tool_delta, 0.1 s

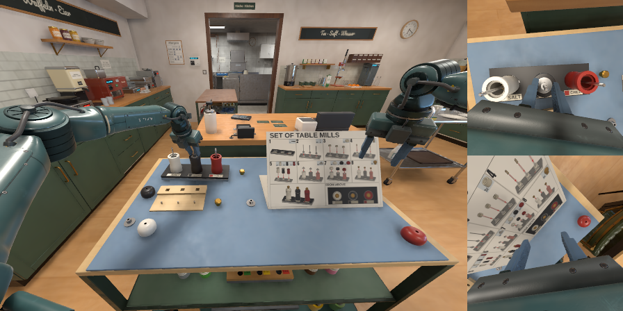R 413 231 381, 10 98 14, 83 0 -56, 62. L -172 334 590, 12 92 36, 95 0 -31, 27. Base. Camera 1311, 0 51 86, 100 0 0

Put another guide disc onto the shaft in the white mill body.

R500500500 L496508476500500500500 B500500500
